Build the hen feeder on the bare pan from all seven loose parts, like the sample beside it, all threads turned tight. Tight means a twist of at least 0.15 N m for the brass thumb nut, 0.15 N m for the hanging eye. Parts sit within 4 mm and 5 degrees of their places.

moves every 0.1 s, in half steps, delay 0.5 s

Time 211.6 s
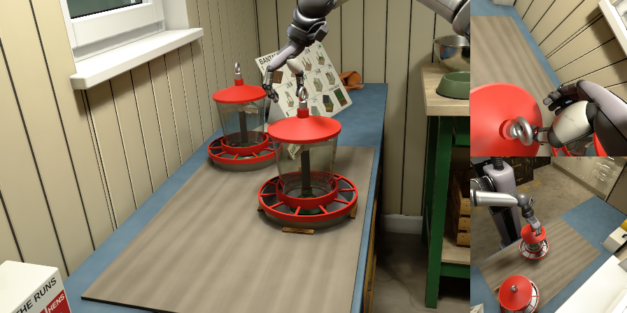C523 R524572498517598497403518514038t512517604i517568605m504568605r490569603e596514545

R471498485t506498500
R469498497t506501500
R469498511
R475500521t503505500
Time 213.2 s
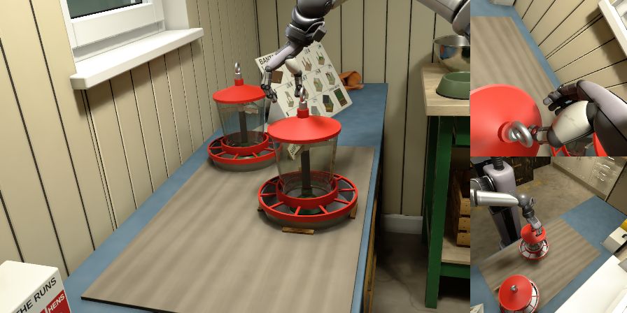C523 R523573498517598497403518514038t513517604i517568605m504568605r490569603e596514544

R524500482t504497500
R517500486t502501500
hold
hold
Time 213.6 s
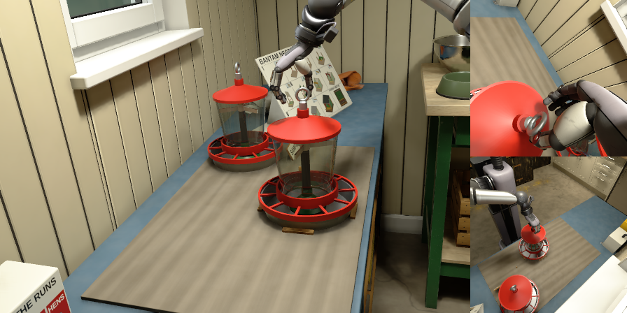C523 R527573494517598497402517514043t508512604i517568605m504568605r490569603e597513544

Rt501502500
hold
hold
Ri500488500m500509500r500488500
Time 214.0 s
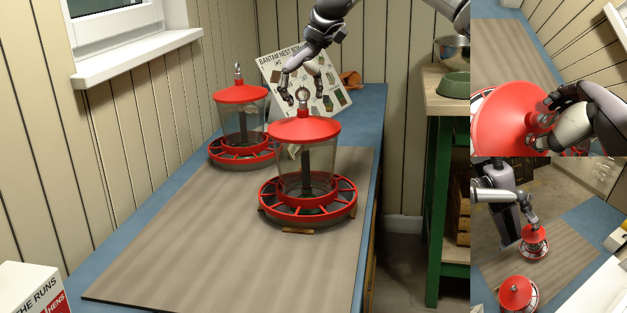C523 R531573491517598497402517514048t512508604i517568605m504568605r490569603e597513544

Ri501488500r499486500
Ri501481496m500507500r500482496
Ri500482494r501482494
Ri499482493r501483493
Ri499484492r502484491
Ri499488493r502488492
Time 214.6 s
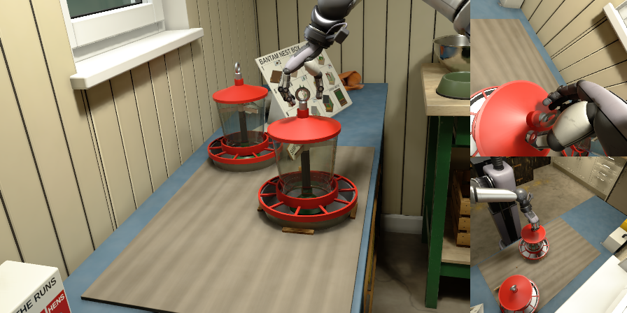C523 R531573491517598497402517514044t513510604i518563606m503572605r490564603e597512544

Rr501492494
Ri499497498
hold
hold
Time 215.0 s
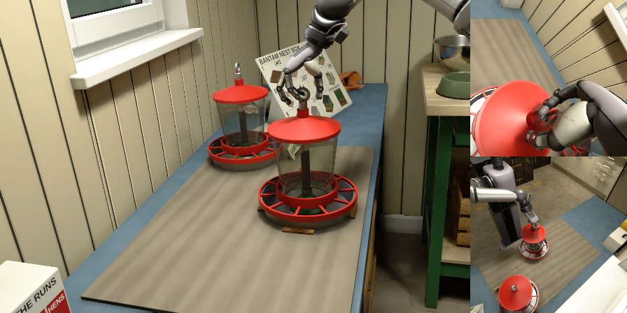C523 R531573491517598497402517514035t513511604i518541599m503576605r490542597e597512544

hold
hold
hold
hold
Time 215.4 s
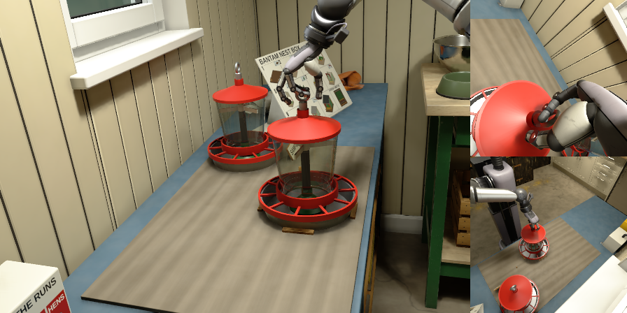C523 R531573491517598497402517514031t513511604i517532594m503576605r492532589e597512544

R502498496
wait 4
R499500498500526500500
R496500498500554500500
R495500498500588500500
R492500498500608500500
R492498502500620500500
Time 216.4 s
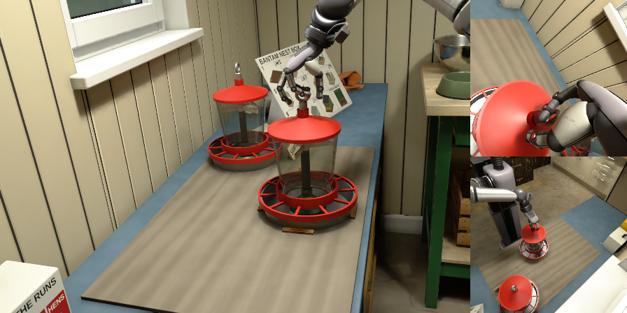C523 R531573491517598497402517514031t513511604i517532594m503576605r492532589e597512544

R493498504500626500500
R494498506500628500500
R495500507501628502500i500500501
R498500508501628502500i500501501
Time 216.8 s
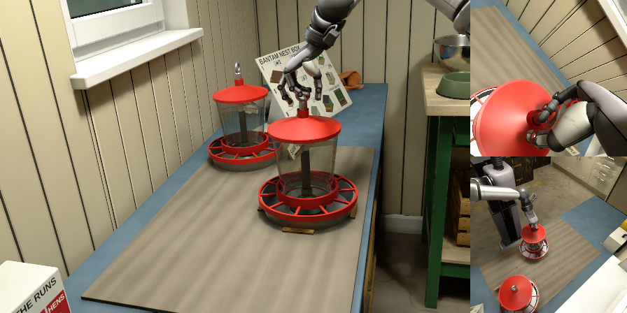C523 R531573491516598492411518543031t513511604i517532594m503576605r492532589e595510541

R500500509501628502500
R503500510498628501500i500502501r500501499
R503500510498628501500
R505498509498628501500i500503502
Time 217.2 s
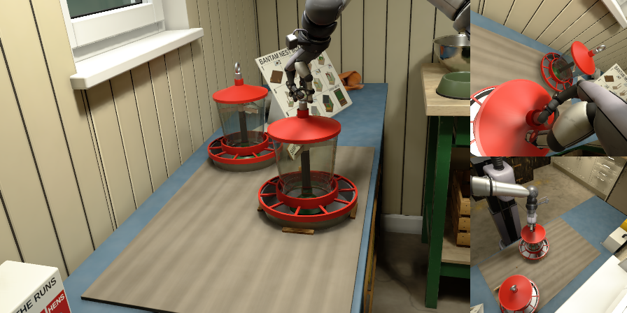C523 R529573491508598484461518590030t513511604i517532593m503576605r492532589e588505530

R508498507500626500500i500504502
R510498506500614500500r500500502
R512500505501596502500
R510500501501564502500r500498502
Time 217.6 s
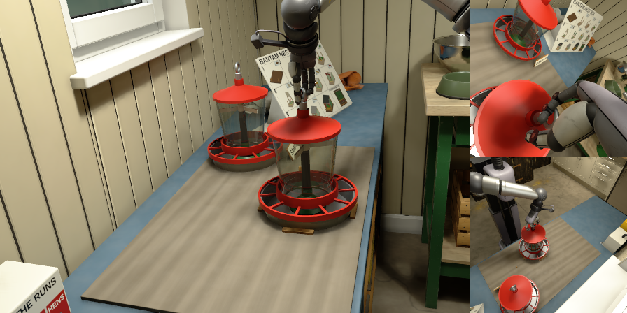C523 R528573492495598483530517594030t513511604i517531594m503576605r492532589e582505522

R509502500501532502500i501503501r500497501
R506502499500494500500i500502501r500496500
R503502498500466500500
R500500496500440500500r500498498
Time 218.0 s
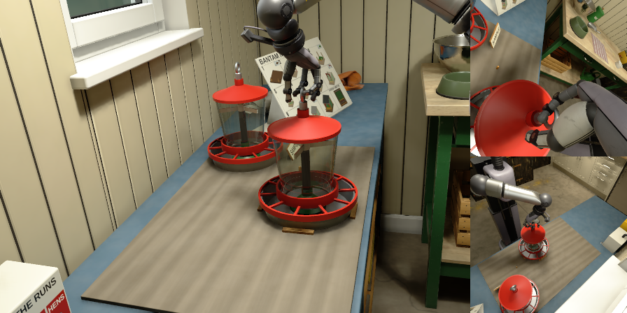C523 R528573494486599490582517554031t513511604i517532594m503576605r491534589e579508519

R499500494501426502500i500502502r500501497
R498498492501424502500i500501502r500505499
R500498491501432502500r500504499
R499498494500454500500i500498500r500502501
